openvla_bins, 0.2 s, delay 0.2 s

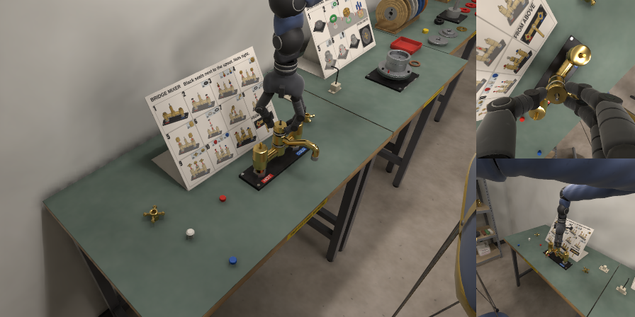R 122 -103 1107, 0 73 69, 98 15 -15, 30, tips 0 -26 176, 15 26 177, -15 26 177. Camera 844, 0 -73 -69

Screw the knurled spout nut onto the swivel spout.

128 128 129 129 181 177 25 128 128 128 128 128 128 128 128 128
